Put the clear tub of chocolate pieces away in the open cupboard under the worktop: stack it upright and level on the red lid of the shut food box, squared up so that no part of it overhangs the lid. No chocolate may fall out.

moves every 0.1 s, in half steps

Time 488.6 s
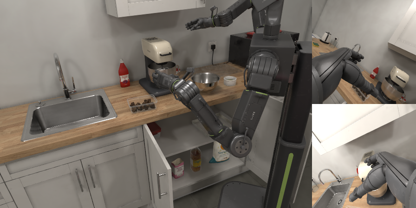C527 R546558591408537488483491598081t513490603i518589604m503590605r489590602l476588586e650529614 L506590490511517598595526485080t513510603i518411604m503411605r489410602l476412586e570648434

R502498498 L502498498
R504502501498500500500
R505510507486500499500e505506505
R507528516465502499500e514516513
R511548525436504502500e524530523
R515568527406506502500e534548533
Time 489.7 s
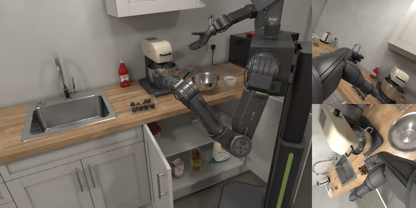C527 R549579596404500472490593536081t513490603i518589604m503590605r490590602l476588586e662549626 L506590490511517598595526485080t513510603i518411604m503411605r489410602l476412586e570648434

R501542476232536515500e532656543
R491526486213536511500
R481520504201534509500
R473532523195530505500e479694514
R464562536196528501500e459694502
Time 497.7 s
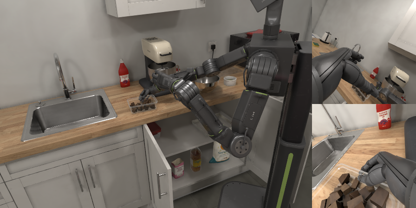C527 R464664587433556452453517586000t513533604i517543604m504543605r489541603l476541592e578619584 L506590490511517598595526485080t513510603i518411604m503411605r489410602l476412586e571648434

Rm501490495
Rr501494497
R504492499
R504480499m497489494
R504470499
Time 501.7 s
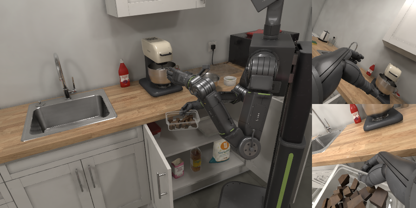C527 R525666534422555471478519596000t513532604i518543604m504543605r490542602l476541592e623657568 L522590497511517598595526485080t513510603i518411604m503411605r489410602l476412586e580651435

Rt506531482r500496498
hold
R504498501
L506498503
Rr501495497 L507498504
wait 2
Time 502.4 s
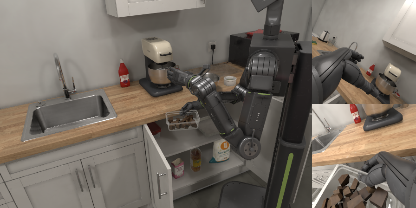C527 R526667534422555471478519596000t513532604i518543604m504543605r489542601l476541592e623657568 L523590497511517598595526485080t513510603i518411604m503411605r489410602l476412586e580652435

hold
L504498501
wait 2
R504500501 L504500501
R504506501e500510500 L504506501e497510504
R504514501e500518500 L504514501e497518504
R504522501e500528502 L504524501e496528501
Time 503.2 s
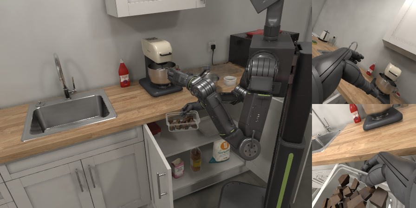C527 R526668534422555471478519596000t513532604i518543604m504543605r489542601l476541592e623658568 L523592497511517598595526485080t513510603i518411604m503411605r489410602l476412586e580653436

R502530500e500534502 L502532500e498534500
R502540500e500542500 L502540500e498542500
R502548500e500548500 L504548501e500548500
R504556501e502554500 L504556503e504554501
R504562503e504556501 L504562503e510558502
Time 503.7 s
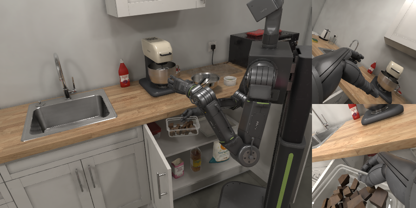C527 R526678534422555471478519596000t513532604i518543604m504543605r489542601l476541592e623666568 L523601497511517598595526485080t513510603i518411604m503411605r489410602l476412586e580661436

R504560503e502556500 L504562501e508558502
R502558500e502556500 L504560501e506558501
R502556500e500556500 L504558501e504558501
R502554500e500556500 L504556501e500556502
R502554500i498487493r501496498e500556500 L504554501e500556502
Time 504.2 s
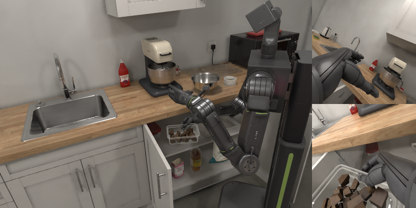C527 R526690534422555471478519596000t513532604i518543604m504543605r489542601l476541592e623678568 L523614497511517598595526485080t513510603i518411604m503411605r489410602l476412586e582673436

R504554501e500556500 L504554501e500556500
R504550501e500556500 L504552501e496554499
R504552501e500556500 L504552501e498556500
R502554500e500556500 L502554500e500556500
R502554500e500554500 L502554502e500554500
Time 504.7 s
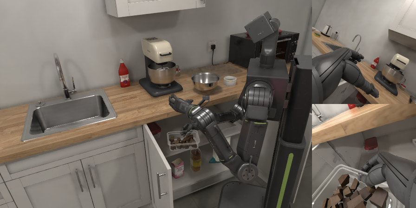C527 R526702534422555471478519596000t513532604i518542604m504543605r489542601l476541592e624689568 L523625497511517598595526485080t513510603i518411604m503411605r489410602l476412586e582685436

R502552500e500554500 L502552502e500554500
R502550500e500554500 L504550501e498554500
R502550500e500554500 L504550501e498554500
R502550500e500554502 L504550501e498554500
R502550500e500554502 L504552501e498554500
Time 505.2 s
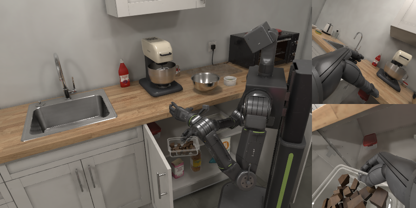C527 R526713534422555471478519596000t513532604i518542604m504543605r489542601l476541592e623700568 L523636497511517598595526485080t513510603i518411604m503411605r489410602l476412586e582696436

R504552501e500556502 L504554501e500556500
R504552503e500556500 L502554500e500556500
R504552503e500556500 L502554500e500556500
R502554500e502556500 L502556502e500556500
R502554500e500556500 L504554503e500556500
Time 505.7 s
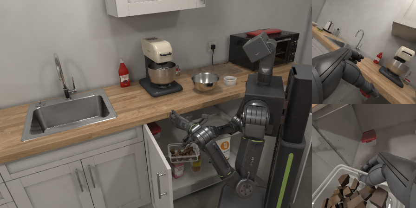C527 R526723534422555471478519596000t513532604i518542604m504543605r489542601l476541592e623711568 L523646497511517598595526485080t513510603i518411604m503411605r489410602l476412586e582707436

R502552500e500556500 L504552501e498556500
R502554500e500556500 L504554501e500556500
R502554500e500556500 L502556500e502556500
R502552500e500556500 L502554500e500556500
R502552500e500556500 L502552500e498556500
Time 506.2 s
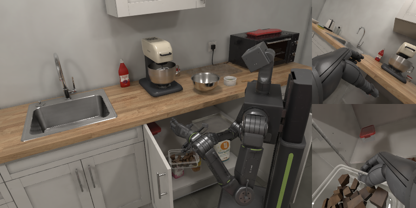C527 R526735534422555471478519596000t513532604i518542604m504543605r489542601l476541592e623723568 L523659497511517598595526485080t513510603i518411604m503411605r489410602l476412586e582718436

R502552500e500556500 L504552501e498556500
R502554500e500556500 L504554501e498556500
R502554500e500556500 L504556501e500556500
R502552500e500556502 L502554500e498556500
R502552500t507532482i498486493e500556502 L502554500e498556500
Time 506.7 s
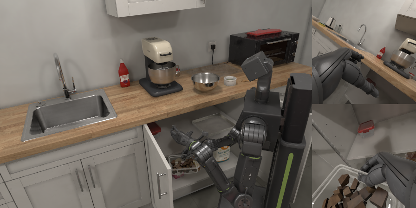C527 R526747534422555471478519596000t513532604i518542604m504543605r489542601l476541592e623734568 L523670497511517598595526485080t513510603i518411604m503411605r489410602l476412586e582730436

R504554501e502556500 L502554502e500556500
R504554501e502556500 L504552503e500554500
R502554500e502554500 L504554501e500554500
R502552500e500554500 L504552501e500554500
R502550500e500554500 L502552500e498554500
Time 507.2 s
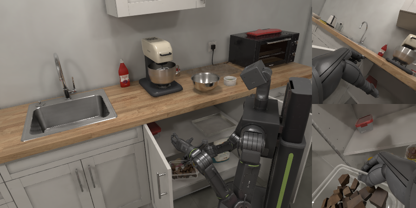C527 R526758534422555471478519596000t513533604i517543604m504543605r489542601l476541592e623745568 L523681497511517598595526485080t513510603i518411604m503411605r489410602l476412586e582741436

R502546500e498554502 L502546500e494552501
R502540500e496554501 L502540500e486550499
R502532502e498544502 L502532500e488542498
R502522502e498532500 L502524500e492530498
R502514500e500518500 L502516500e498518500
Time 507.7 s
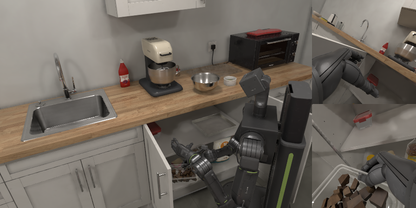C527 R526765534422555471478519596000t513533604i517543604m504543605r489542601l476541592e623755568 L523688497511517598595526485080t513510603i518411604m503411605r489410602l476412586e580750436

hold
hold
hold
hold
R502502500 L504502501
R502512500e500514500 L504512501e500514500
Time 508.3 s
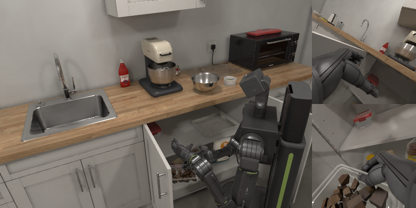C527 R526766534422555471478519596000t513533604i517543604m504543605r489542601l476541592e623756568 L523690497511517598595526485080t513510603i518411604m503411605r489410602l476412586e580751436

R502528500e500532500 L504528501e500532500
R502548502e502548500 L502548502e502548500
R502560502e504554501 L502562502e510556502
R502562500e504556501 L502562500e510558502
R502558500t506531482m500491495r501497499e502556500 L502560500e508556502
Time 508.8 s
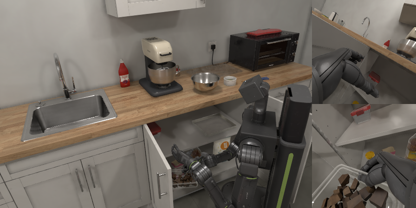C527 R526777534422555471478519596000t513533604i517543604m504543605r489542601l476541592e623765568 L523700497511517598595526485080t513510603i518411604m503411605r489410602l476412586e581760436

R502554500e502554500 L502556500e504556501
R502550500e500554500 L502552500e498554500
R502538500t506531482m503493497e496552501 L502538500e486548497
Re496536501 Le486532497
hold
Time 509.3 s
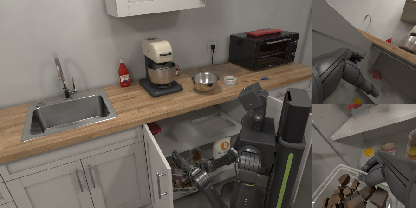C527 R526785534422555471478519596000t513533604i517543604m504543605r490542602l476541592e623775568 L523709497511517598595526485080t513510603i518411604m503411605r489410602l476412586e580770436

Rm501490495
hold
Rm500489494
Rm498488493
Rm500489494
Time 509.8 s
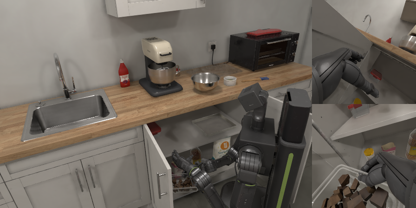C527 R526785534422555471478519596000t513533604i517543604m503543605r490542602l476541592e623776568 L523709497511517598595526485080t513510603i518411604m503411605r489410602l476412586e580771436

R496490509m502492496e503502496
R491478523498498502500m500490495e506502491
R481458543e509504485
R473440564498496502500e499500496
R466426581m503493496
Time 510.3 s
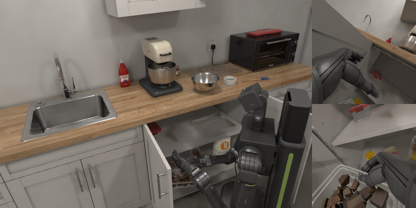C527 R522779541422555469477520595000t512533604i517543604m501543605r490542602l476541592e624776567 L523709497511517598595526485080t513510603i518411604m503411605r489410602l476412586e580771436

R461418592500496500500
R456414599
R454414601500496502500m501490495
R453416603e448472545
R453418605e448470537
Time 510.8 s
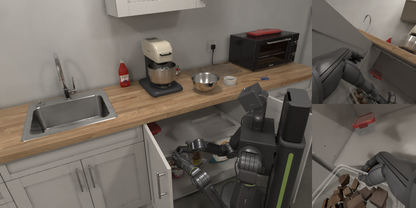C527 R512762561423555467474520595000t512533604i517543604m501543605r490542602l476541592e615772575 L523709497511517598595526485080t513510603i518411604m503411605r489410602l476412586e580771436

R451422606500498502500m503492496e447464543
R448424608e445454561
R449432606e449444582
R452440599m501489494e454442577
R461454584
